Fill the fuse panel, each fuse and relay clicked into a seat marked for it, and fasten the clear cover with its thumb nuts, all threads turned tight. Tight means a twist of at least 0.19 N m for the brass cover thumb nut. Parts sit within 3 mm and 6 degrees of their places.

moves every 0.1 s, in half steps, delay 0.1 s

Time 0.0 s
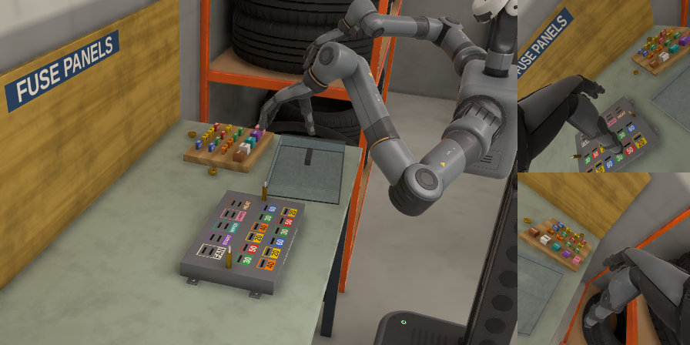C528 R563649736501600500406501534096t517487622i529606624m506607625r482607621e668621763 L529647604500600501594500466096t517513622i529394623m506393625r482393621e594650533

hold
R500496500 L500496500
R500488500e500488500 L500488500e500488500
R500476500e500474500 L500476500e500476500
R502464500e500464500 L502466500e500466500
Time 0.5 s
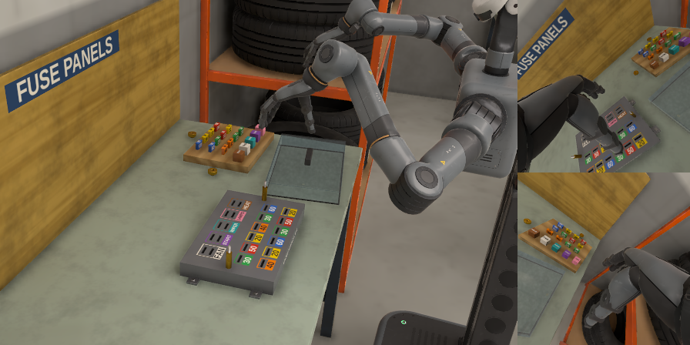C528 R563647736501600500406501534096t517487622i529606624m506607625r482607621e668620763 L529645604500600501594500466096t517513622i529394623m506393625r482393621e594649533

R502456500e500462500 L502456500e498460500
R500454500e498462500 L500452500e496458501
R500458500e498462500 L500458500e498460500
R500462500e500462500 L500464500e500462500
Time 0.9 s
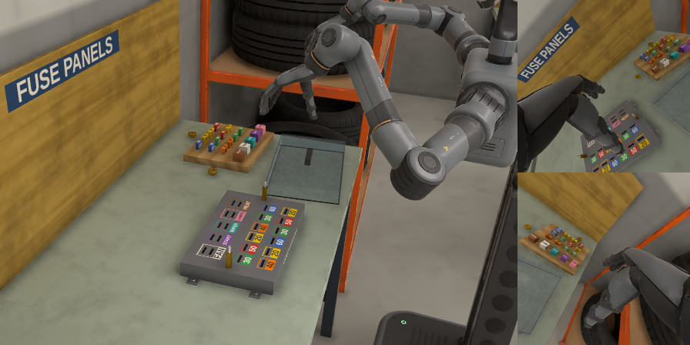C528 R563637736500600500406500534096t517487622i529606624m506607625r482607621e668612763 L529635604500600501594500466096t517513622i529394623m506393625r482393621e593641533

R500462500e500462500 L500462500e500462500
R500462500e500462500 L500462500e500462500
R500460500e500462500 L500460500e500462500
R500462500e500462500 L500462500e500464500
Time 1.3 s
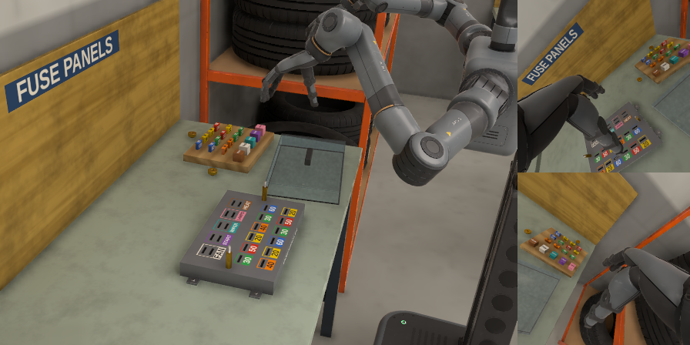C528 R563629736501600500406501534096t517487622i529606624m506607625r482607621e668604763 L529627604500600501594500466096t517513622i529394623m506393625r482393621e593632533

R500464500e500464500 L500464500e502464500
R500464500e500462500 L500464500e502462500
R500462500e500458500 L502460500e502460500
R502458500e500456500 L502458500e500458500
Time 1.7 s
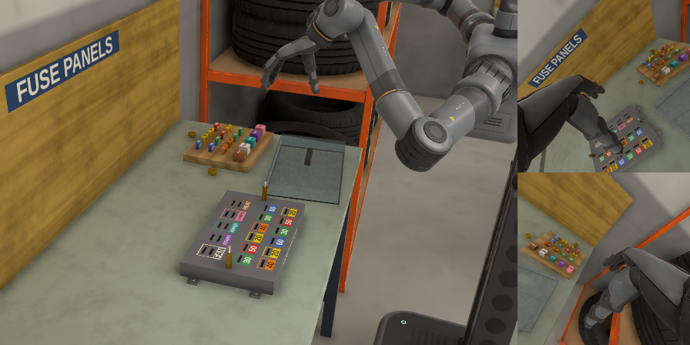C528 R563620736501600500406501534096t517487622i529606624m506607625r482607621e668595763 L529618604500600501594500466096t517513622i529394623m506393625r482393621e593624533

R502456500e500456500 L500458500e500456500
R500456500e500456500 L500458500e500456500
R500456500e500456500 L500456500e500456500
R500458500e500458500 L500458500e500458500
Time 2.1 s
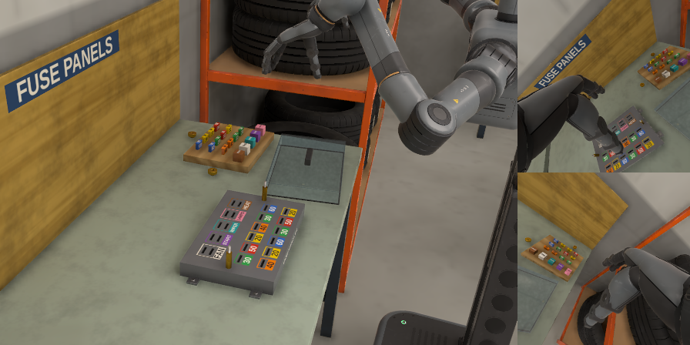C528 R563611736501600500406501534096t517487622i529606624m506607625r482607621e668585763 L529609604500600501594500466096t517513622i529394623m506393625r482393621e594614533

R500466500e502460500 L500464500e502462498
R500476500e502466500 L500476500e504470497
R500486500 L500488500e504484499
L500496500
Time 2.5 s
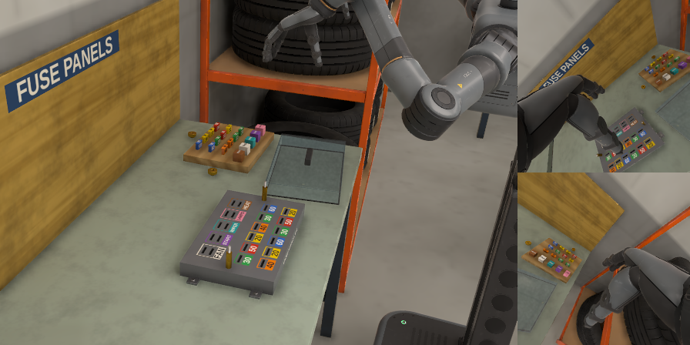C528 R563604736500600500406500534096t517487622i529606624m506607625r482607621e668577763 L529602604500600501594500466096t517513622i529394623m506393625r482393621e594606533

hold
hold
hold
hold
B500500503
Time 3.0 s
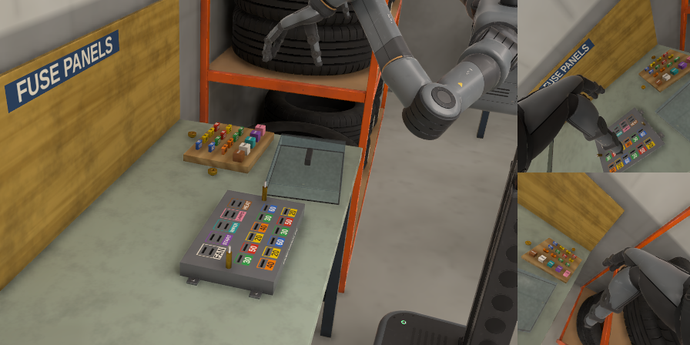C528 R563604736501600500406501534096t517487622i529606624m506607625r482607621e668576763 L529602604500600501594500466096t517513622i529394623m506393625r482393621e594605533

B500500511
B500500522
R499500496 L499500496 B500500534
B500500544
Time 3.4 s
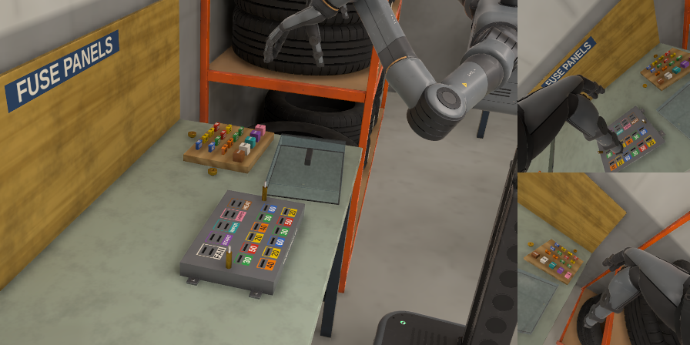C528 R560604733500600500405501531096t517487622i529606624m506607625r482607621e665576763 L530602600500600501595500469096t517513622i529394623m506393625r482393621e597605530

R499498494 L501500494 B500500552
R499498496 B500500559
R500498498 B500500566
B500500571
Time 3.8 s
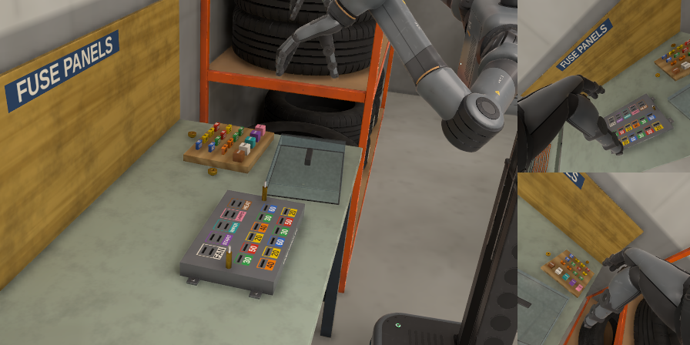C528 R546604713501600500401501516096t517487622i529606624m506607625r482607621e645576759 L537602577500600501599500484096t517513622i529394623m506393625r482393621e614605519

B500500576
L502500498 B500500578
B500500579
R502498498 B500500578
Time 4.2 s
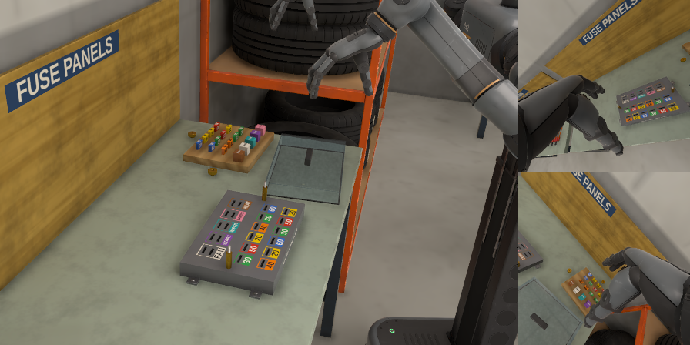C528 R531604682501600500400501494096t517487622i529606624m506607625r482607621e617576749 L553602547500600501600500507096t517513622i529394623m506393625r482393621e641605508

B500500578
B500500574
R500500502 B500500569
B500500562
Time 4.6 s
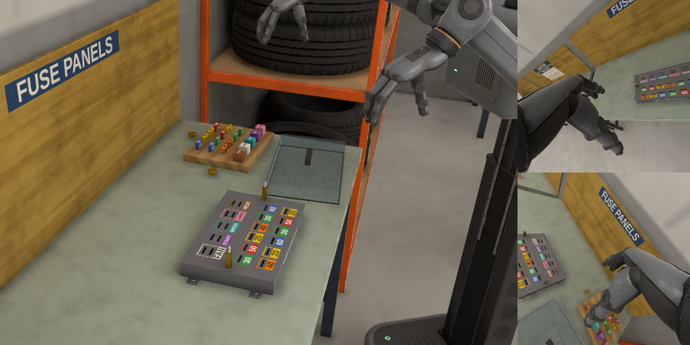C528 R524604646501600500404501470096t517487622i529606623m506607625r482607621e591576731 L577602520499600501595500530096t517513622i529394623m506393625r482393621e672606503

R500500502 B500500554
L498498502 B500500547
R501500504 B500500537
B500500527
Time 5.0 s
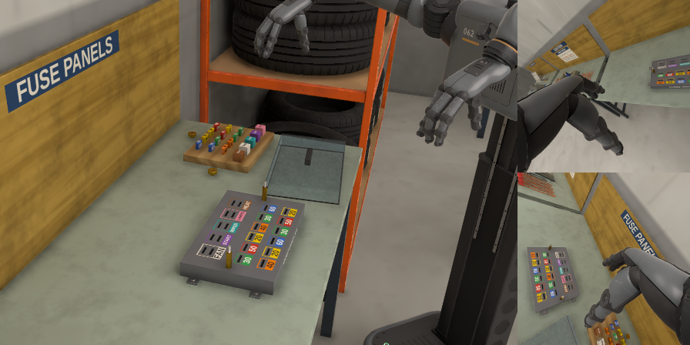C528 R524604619501600500411501454096t517487622i529606623m506607625r482607621e576576715 L598602504499600501589500546096t517513622i529394623m506393625r482393621e694605504

R499500504 L499500504 B500500516
R499500504 L497500505
B507500494
B519500482
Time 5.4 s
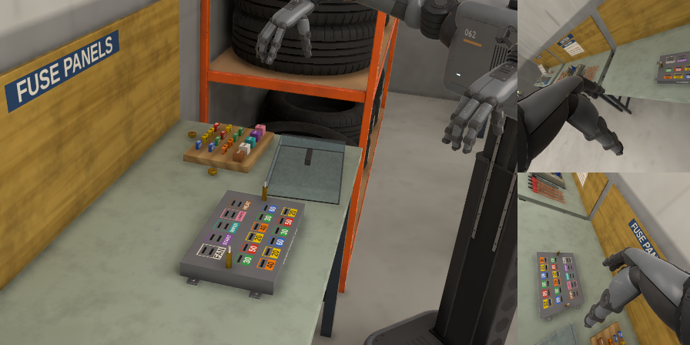C528 R525604611500600500414501449096t517487622i529606624m506607625r482607621e571576709 L605602500499600501586500551096t517513622i529394623m506393625r482393621e701605505

B532499470
R485508496 L483506495 B542498460
B551498453
R488506502 B556497450
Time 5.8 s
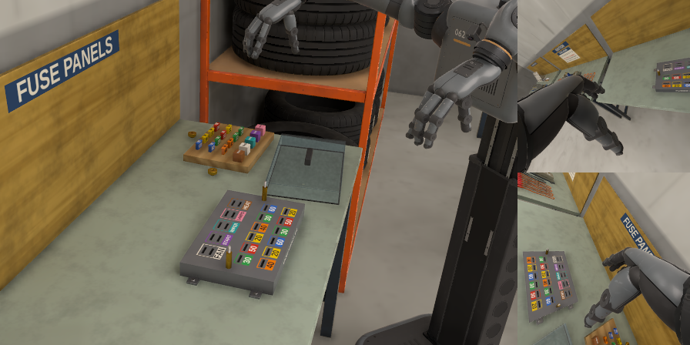C528 R514603618500600500410500457096t517487622i529606624m506607625r482607621e567576712 L584601501499600501590501544096t517513622i529394623m506393625r482393621e679605497

B559497448
B558497448
B554498453
B547498459
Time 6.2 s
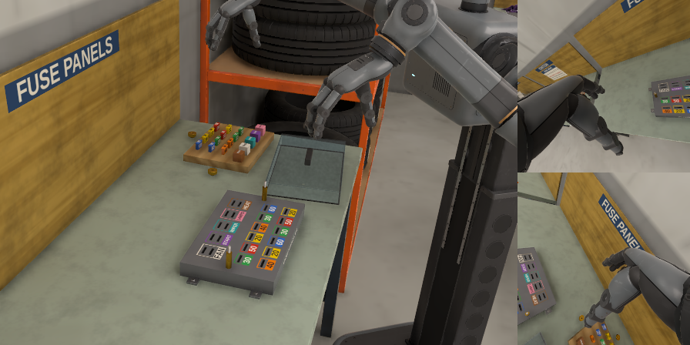C528 R489604633501600500404501471096t517487622i529606623m506607625r482607621e558576717 L540602506500600501596500529096t517513622i529394623m506393625r482393621e635605488

B537499467
B526499477
R512494500 B513499489
R514492498 L516494499
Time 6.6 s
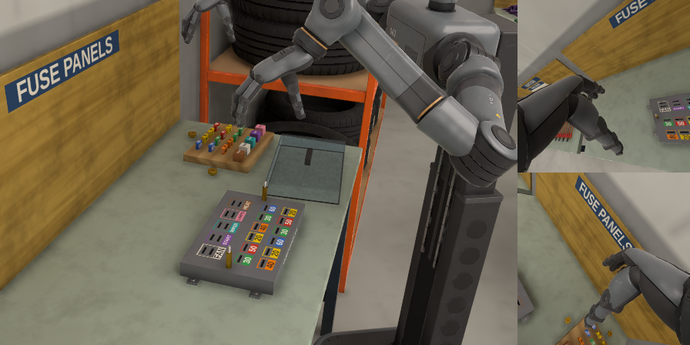C528 R474605645501600500402501482096t517487622i529606623m506607625r482607621e553576722 L511602514500600501598500518096t517513622i529394623m506393625r482393621e604605485

R511492496
hold
hold
hold
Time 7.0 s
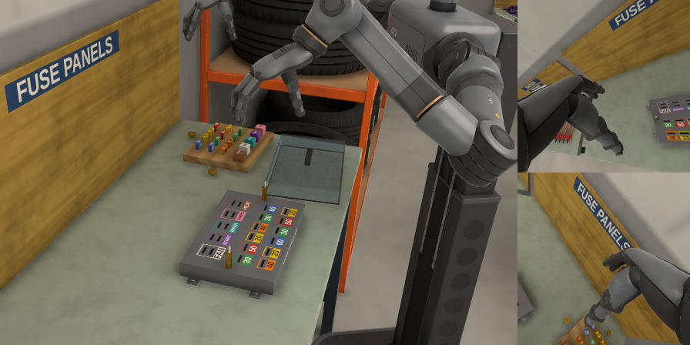C528 R475603645500600500402500482096t517487622i529606623m506607625r482607621e552576722 L512601514499600501598500518096t517513622i529394623m506393625r482393621e604605485

hold
hold
hold
hold
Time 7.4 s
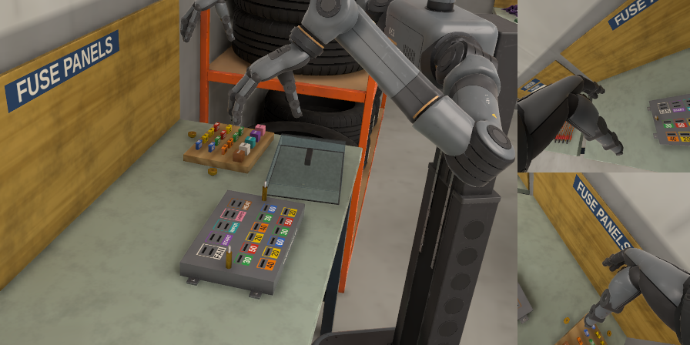C528 R474604645501600500402501482096t517487622i529606623m506607625r482607621e552576722 L511602514500600501598500518096t517513622i529394623m506393625r482393621e603605485

B500500500
hold
Rr501490501
Rr504458495
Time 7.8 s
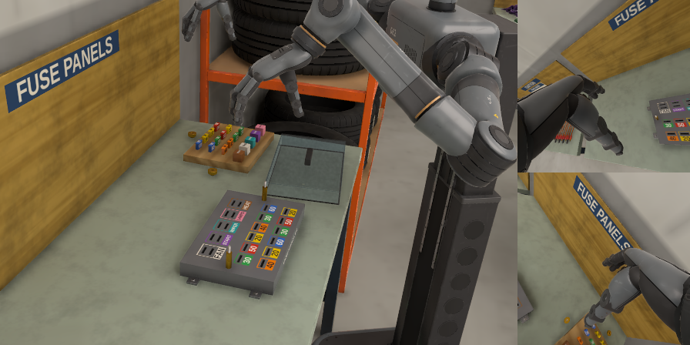C528 R475604645501600500402501482096t517487622i529606623m506607625r482607621e552576722 L512602514500600501598500518096t517513622i529394623m506393625r482393621e603605485

Rr505437468
Rr504447448
Rr501475453
hold
